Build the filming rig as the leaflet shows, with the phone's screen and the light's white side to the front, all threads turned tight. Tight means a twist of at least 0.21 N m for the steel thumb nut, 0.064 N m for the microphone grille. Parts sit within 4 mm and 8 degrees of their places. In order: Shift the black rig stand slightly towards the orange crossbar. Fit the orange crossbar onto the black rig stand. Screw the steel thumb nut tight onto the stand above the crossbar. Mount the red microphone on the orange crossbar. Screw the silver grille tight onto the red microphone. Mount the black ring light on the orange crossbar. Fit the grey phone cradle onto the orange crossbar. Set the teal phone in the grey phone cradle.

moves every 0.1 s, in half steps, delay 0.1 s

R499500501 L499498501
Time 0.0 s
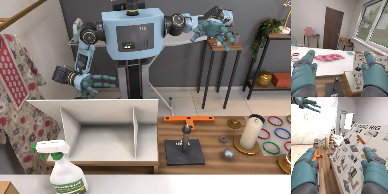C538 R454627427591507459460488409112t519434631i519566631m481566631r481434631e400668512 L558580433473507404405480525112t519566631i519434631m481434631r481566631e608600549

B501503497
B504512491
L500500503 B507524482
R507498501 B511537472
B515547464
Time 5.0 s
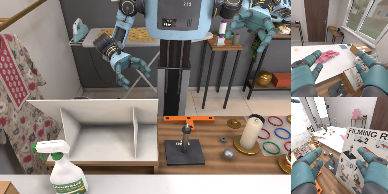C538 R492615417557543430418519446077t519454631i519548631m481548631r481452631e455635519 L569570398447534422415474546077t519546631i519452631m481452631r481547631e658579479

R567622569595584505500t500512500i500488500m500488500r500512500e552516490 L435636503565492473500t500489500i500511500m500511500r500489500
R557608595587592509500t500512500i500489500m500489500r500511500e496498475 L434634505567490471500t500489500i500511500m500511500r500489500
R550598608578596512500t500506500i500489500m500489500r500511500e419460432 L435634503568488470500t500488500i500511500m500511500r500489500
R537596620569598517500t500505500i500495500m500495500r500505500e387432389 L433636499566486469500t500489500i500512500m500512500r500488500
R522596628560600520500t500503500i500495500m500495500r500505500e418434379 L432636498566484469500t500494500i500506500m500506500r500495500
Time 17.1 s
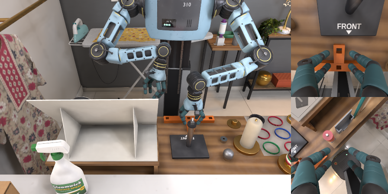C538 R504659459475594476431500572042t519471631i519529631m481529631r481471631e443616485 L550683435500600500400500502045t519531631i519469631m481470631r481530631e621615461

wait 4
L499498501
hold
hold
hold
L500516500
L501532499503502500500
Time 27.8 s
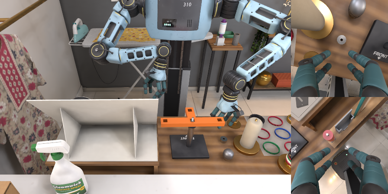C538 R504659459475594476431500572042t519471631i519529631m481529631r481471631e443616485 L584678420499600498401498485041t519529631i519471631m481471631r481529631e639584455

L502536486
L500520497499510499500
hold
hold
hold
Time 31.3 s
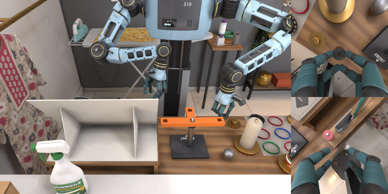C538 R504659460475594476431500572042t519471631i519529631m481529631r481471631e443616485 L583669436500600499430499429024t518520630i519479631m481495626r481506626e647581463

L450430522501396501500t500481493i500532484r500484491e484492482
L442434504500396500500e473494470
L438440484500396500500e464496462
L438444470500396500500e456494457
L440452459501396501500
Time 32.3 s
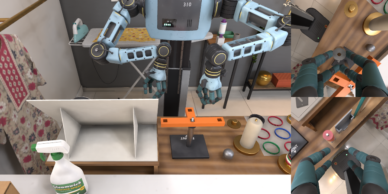C538 R504659459475594476431500572042t519471631i519529631m481529631r481471631e443616485 L561647426500600500564500424024t518520630i519479631m481495626r481506626e631580449

L444470422499396501500
L444472416497396500500e425492467
L442476409497398500500t500483494i500529487m500512493r500487493
L442482406497406500500i500528487r500488494
L452500422497426500500m500511494
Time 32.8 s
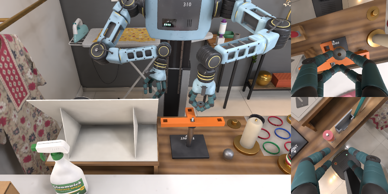C538 R504659459475594476431500572042t519471631i519529631m481529631r481471631e443616485 L549641409501600501599500486024t518520630i519479631m481495626r481506626e615579442

L469514445497450500500t500484494i500527488r500489494
L486518471497474500500
Lm500510494
Lt501484495m500510495
hold
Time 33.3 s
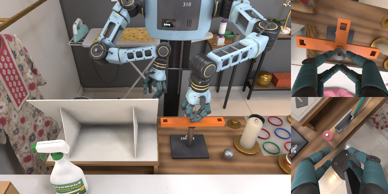C538 R504659459475594476431500572042t519471631i519529631m481529631r481471631e443616485 L544643399501600500599499515025t518520630i519479631m481495626r481506626e608580440

Lr500490495
Li499526489m500510495
hold
Lt500485495i499524490m500508496r500491496
Lt500486495r500492496
Lm500507496
Li500523490
hold
L500502503
L502510504501498501500
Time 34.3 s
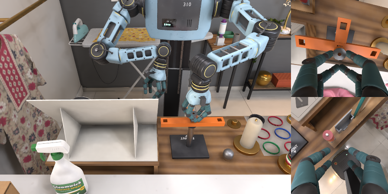C538 R504659459475594476431500572042t519471631i519529631m481529631r481471631e443616485 L544643399500600500599500515025t519520631i519479631m481494627r481506627e608580440

L502518504
L502522504
L502520504
hold
hold
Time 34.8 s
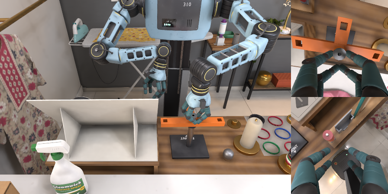C538 R504659459475594476431500572042t519471631i519529631m481529631r481471631e443616485 L544647400500600500599500516025t519520631i519479631m481494627r481506627e608582441

hold
Li500524490m500508496
hold
L499498501499516501500
L493498502500544500500
L487498502500580500500
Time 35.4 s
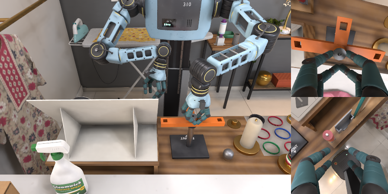C538 R504659460475594476431500572042t519471631i519529631m481529631r481471631e443616485 L543647400500600500600500503025t519520631i519479631m481494627r481506627e608582441

L482498505499614499500
L478498510499638499500
L478498515500648500500
L482498519500652500500
L485500522500654500500
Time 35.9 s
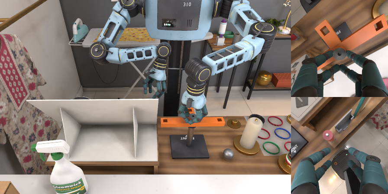C538 R504659459475594476431500572042t519471631i519529631m481529631r481471631e443616485 L539647401500600500567500426025t519521631i519479631m481494627r481506627e605581440

L490500526500654500500
L494498527500654500500
L501498528500654500500
L505500527500654500500
L511500526500654500500
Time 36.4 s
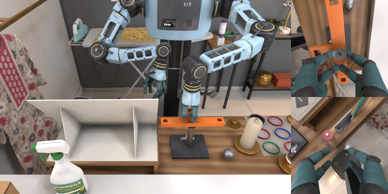C538 R504659459475594476431500572042t519471631i519529631m481529631r481471631e443616485 L539647406500600500466500406025t519521631i519479631m481494627r481506627e606580440

L515498522500654500500
L521498519501654499500
L523498513501654499500
L524500509501654499500t499485495i501525489m500509495r500491495
L526500504500654500500
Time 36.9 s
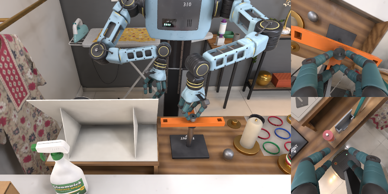C538 R504659459475594476431500572042t519471631i519529631m481529631r481471631e443616485 L542647409500600500401500487025t519521631i519479631m481494626r481506626e611579441

L525500499500656500500
L524498492500656500500
L521498489501654499500e506486500
L518498484501654499500
L512500481500654500500
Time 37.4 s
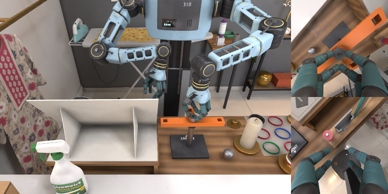C538 R504659459475594476431500572042t519471631i519529631m481529631r481471631e443616485 L547648407500600500442500582025t518521631i519479631m481494626r481506626e614577441

L508500480500654500500
L503500479500654500500
L498500479500654500500
L493498480500648500500
L491498483500634500500
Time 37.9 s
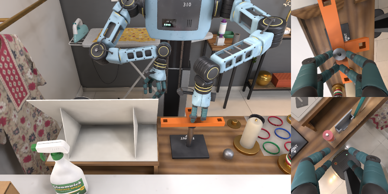C538 R504659459475594476431500572042t519471631i519529631m481529631r481471631e443616485 L547648402500600500545500589025t518520631i519479631m481494626r481506626e612577441

L491500489500602500500
L494500495500562500500
hold
hold
L501498501
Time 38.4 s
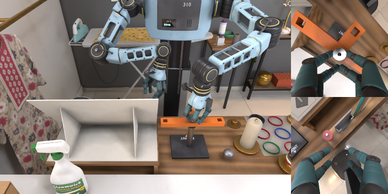C538 R504659460475594476431500572042t519471631i519529631m481529631r481471631e443616485 L546648401500600501580500560025t518521631i519479631m481494626r481506626e610577440

hold
R501498499499502499500 L501500501497500500500t500489497i500519493m500507497r500493497
R505498483494514492500e495486490 L501500501497502500500t500496499i500507498m500502499r500498499
R511496464486530479500e488474481 Lt500501500i500499500m500499500r500501500
R517496443480554463500e476458476 Lt500503500i500497500m500497500r500503500
R521494430475574447500e469452480 Lt500505500i500496500m500495500r500505500
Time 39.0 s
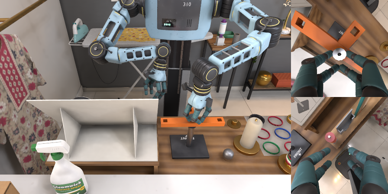C538 R506659455481595474442511581042t519471631i519529631m481529631r481471631e442613483 L546648401500600499580500559029t518523631i519477631m481492627r481508627e610577440

R522492423476588437500e469466499 Lt500507500i500493500m500486503r500514503
R522492425478594432500e473490518 Lt500504500i500496500m500485503r500515503
R523492427482596427500 L502498504500494500500t500501500i500499500m500487503r500513503
R523494427487596426500 L503498506500478500500m500492502r500508502
R523494421492592425500 L508498510500440500500m500495501r500505501
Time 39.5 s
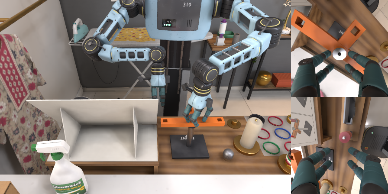C538 R511658439505594465513534593042t519471631i519529631m481529631r481471631e437611485 L546648401500600500578500562039t518528631i519473631m481476630r481524630e610577440

R520494418500584429500 L512498516500400500500r500503501
R512496424502562445500 L512500522500370500500
R506496437501540463500 L510500525500356500500
R502498462 L504500525500352500500r500501500e513496504
R501498482 L498498526499352501500
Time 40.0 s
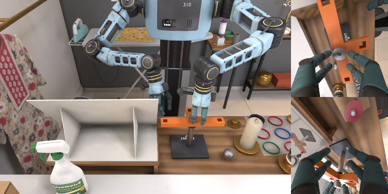C538 R514657424523589460559520578042t519471631i519529631m481529631r481471631e438614488 L548648404500600500506500600038t518528631i519473631m481474631r481527631e613578441

L494498524499352501500
L491498524500352500500
L485500522500352500500
L481500518500350500500
L478500512499350501500
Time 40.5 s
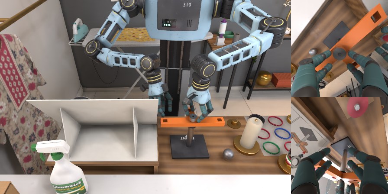C538 R514657423523588459560520577042t519471631i519529631m481529631r481471631e438615488 L546648408500600500417501555038t518528631i519473631m481474631r481527631e613578441

L476498508499352501500
L476498503499352501500
L477498498500352500500
L478500494500352500500
L481500491500352500500
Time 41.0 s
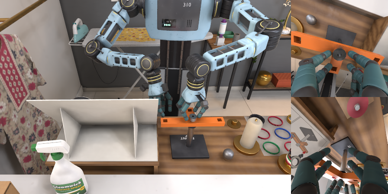C538 R514657423523588459560520577042t519471631i519529631m481529631r481471631e438615488 L541648409500600500411500455038t518528631i519473631m481474631r481527631e609580440

L485500487499352501500
L488498484499352501500e479502497
L493498480499352501500
L498498479499350501500
L502500477500350500500
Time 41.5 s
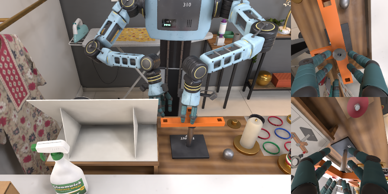C538 R514657423523588459560520577042t519471631i519529631m481529631r481471631e438615488 L538648405500600500494500400038t518528631i519473631m481474631r481527631e606581440

L506500478500352500500
L512500481500352500500
L516500485499352501500
L521498489499352501500
L522498493500354500500t500495500i500505500m500504500r500495500
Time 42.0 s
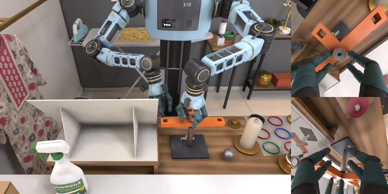C538 R514657423523588459560520577042t519471631i519529631m481529631r481471631e438615488 L540648401500600500584500446038t518528631i519473631m481474631r481527631e606582440

L522498496500366500500
L518500501500384500500t500495500i500505500m500504500r500495500
L513500501500422500500t500498500i500501500m500501500r500499500
L507500501500456500500t500495499i500509498m500508498r500491498
Lt500487496i500520493m500520494r500480493
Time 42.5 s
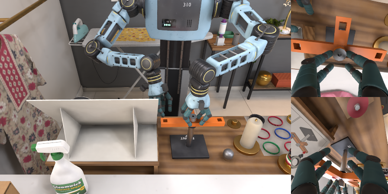C538 R514657423523588459560520577042t519471631i519529631m481529631r481471631e438615488 L544648400500600500599500516027t518522631i519478631m481479630r481521631e608583441

L500498503500500500500t500480492i500530486m500529487r500470486
L496498502500530500500t500482492i500528487m500521489r500478489
L490498502500564500500t500487495i500521491m500505497r500495497
L485498505500602500500t500491498i500515495m500499501r500501501
L481498509500628500500t500494498i500511496m500495502r500505502
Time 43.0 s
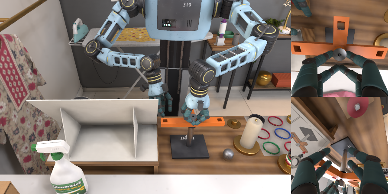C538 R514657423523588459560520577042t519471631i519529631m481529631r481471631e438615488 L543648400500600500599500490024t518520630i519480631m481493626r481506626e607583441

L479498514500644500500t500496499i500508498m500494503r500507503
L482498516500652500500t500497499i500506498m500493503r500508503
L485498522500654500500i500505498m500494502
L490498523500654500500t500495498i500508497m500499500r500501500e494490497
L496498526500654500500t500493498i500511497m500503499r500497499e501488499
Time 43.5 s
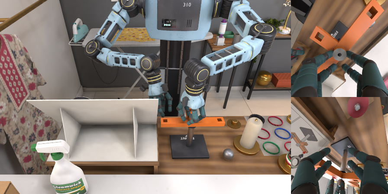C538 R514657423523588459560520577042t519471631i519529631m481529631r481471631e438615488 L539648403500600500541500409025t518521630i519480630m481486629r481514629e605582440

L500498527500654500500t500490497i500514495m500507497r500493497
L505498527500656500500t500489497i500517494m500509496r500490496
L510498525500656500500m500506497r500493497
L515498522500656500500t500491497i500515495m500501499r500498499
L518498519500654500500t500493498i500512496m500498501r500503501
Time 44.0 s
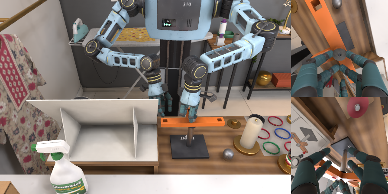C538 R514657423523588459560520577042t519471631i519529631m481529631r481471631e438614489 L539648407500600500437500422024t518520630i519480630m481492626r481506626e608580440

L522498515500654500500t500495499i500510497m500495502r500505502
L524498509500654500500i500508498m500495502r500505502
L526498504500654500500t500496499m500496502r500504502
L525498499499654499500
L524500495499656499500t500495498
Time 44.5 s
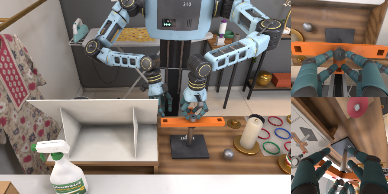C538 R514657423523588459560520577042t519471631i519529631m481529631r481471631e438614489 L544648409500600500402500519025t518521631i519479631m481487628r481512628e612579441

L521500489500656500500t500492498i500511497m500502499r500498499
L519498485500656500500
L515498481500654500500i500512496m500503499r500497499
L509498478500654500500
L505498477499654499500t500493498i500510497m500500501r500500501
